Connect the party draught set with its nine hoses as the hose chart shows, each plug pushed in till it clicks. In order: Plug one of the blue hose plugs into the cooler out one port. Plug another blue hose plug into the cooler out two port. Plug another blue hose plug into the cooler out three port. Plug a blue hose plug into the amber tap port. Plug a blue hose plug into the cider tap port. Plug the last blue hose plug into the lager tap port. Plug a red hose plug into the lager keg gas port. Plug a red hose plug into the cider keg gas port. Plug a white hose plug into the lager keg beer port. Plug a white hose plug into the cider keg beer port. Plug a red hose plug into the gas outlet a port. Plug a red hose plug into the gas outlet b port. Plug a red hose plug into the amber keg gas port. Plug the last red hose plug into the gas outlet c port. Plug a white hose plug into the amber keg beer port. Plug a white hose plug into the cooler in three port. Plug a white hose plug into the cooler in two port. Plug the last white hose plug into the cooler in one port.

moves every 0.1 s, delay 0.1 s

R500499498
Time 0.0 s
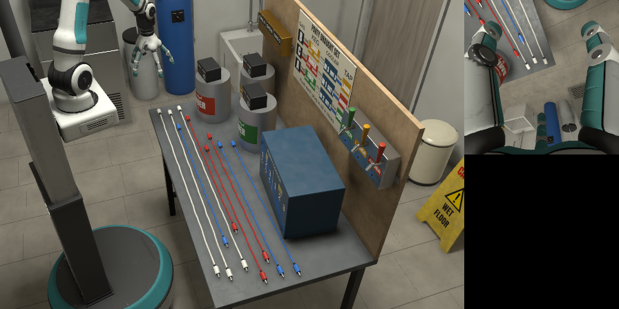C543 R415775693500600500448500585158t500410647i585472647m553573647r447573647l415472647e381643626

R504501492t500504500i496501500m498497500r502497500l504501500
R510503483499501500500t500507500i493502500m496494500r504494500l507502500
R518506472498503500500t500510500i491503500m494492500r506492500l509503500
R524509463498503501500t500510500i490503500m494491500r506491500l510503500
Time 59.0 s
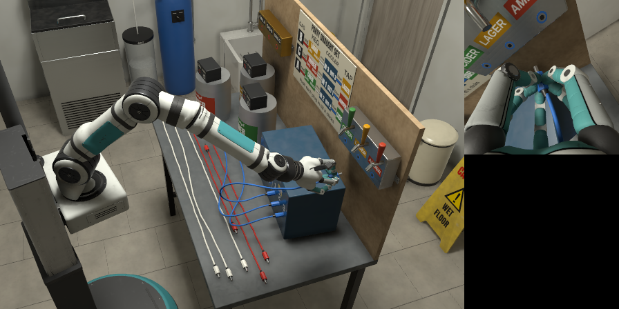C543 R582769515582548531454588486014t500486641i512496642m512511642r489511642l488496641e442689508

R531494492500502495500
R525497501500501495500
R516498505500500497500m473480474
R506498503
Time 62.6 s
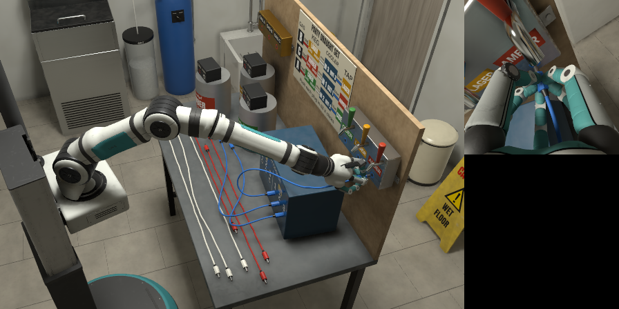C543 R601765512580555526448584483015t500486642i512496642m511511642r489511642l488496641e453703508

R505498503m471480474
R507498503
R509499504
R512499505m471481474r531480469
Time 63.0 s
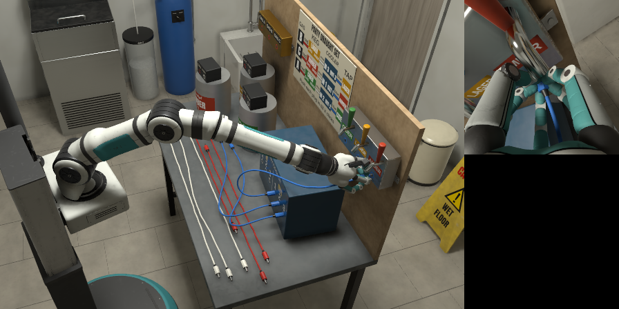C543 R603765512580555526448584483015t500486642i513496642m511512642r490512642l488496641e455706508

R512500505
R511500505t500517487i471509475m480476475r520474474l526508478
R507501503
R503500502
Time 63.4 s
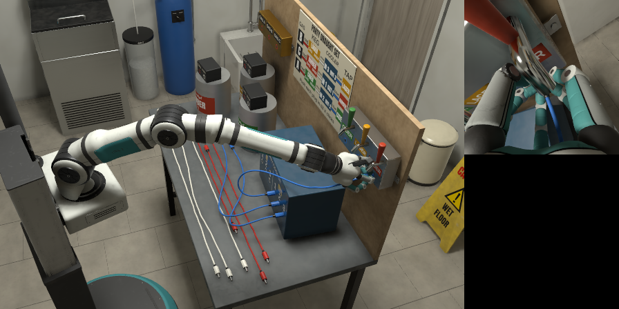C543 R606765513579555526448583483015t500487641i512497641m511512642r489512642l488497640e458710509

R499500500t500515488
R497499500
R495499500m480477476
Rt500516488r522477475
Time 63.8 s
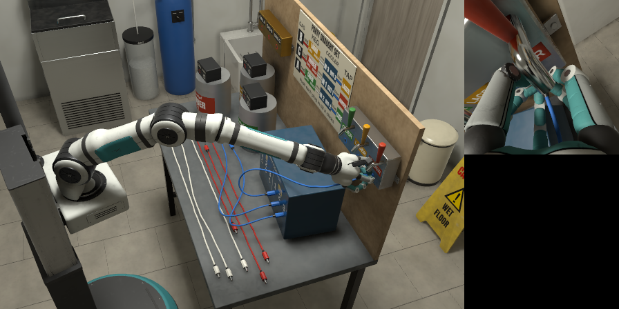C543 R606765513580555526448584483014t500487641i512496642m512511642r488510642l488496641e457709509

R496498500
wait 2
R497498500t500509494i484506489m489488490r512487489l515506490
R498498500t500501500i499500500m500499500r500499500l501500500
R496498500t500499500i501500500m500501500r500501500l499500500
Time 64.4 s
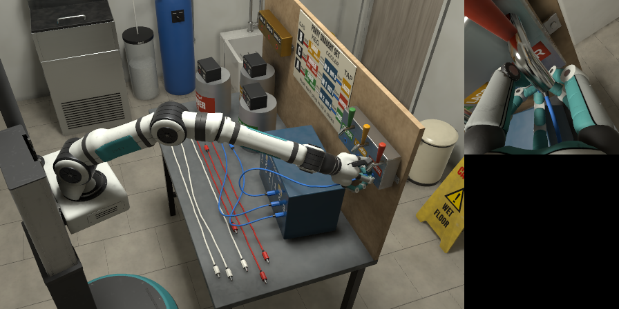C543 R606765513580555526448584483015t500487641i513496642m512511642r487510642l488495641e457708508

R494499499
R491499498t500499499i500500499m500500499r501500499l500500499
R487498496i500500499m500500499r500500499l499500499
R484497495t500497500i502499500m501502500r499503500l497499500
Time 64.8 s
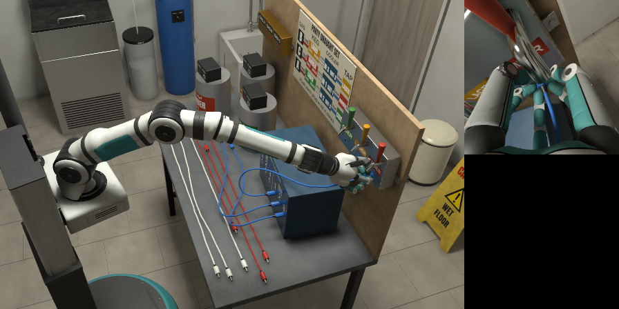C543 R603765513580555526448584483018t500484641i515495643m513512642r487511643l486495642e455706508

R481495495i503499500m501502500r498502500l497499500
R477488494t500494503i508498502m502505502r497507502l493498503
R471481492499500501500t500492504i509498503m502507503r498508503l492498504
R460480493498500503500t500492504i508498503m502507503r498508503l491498504
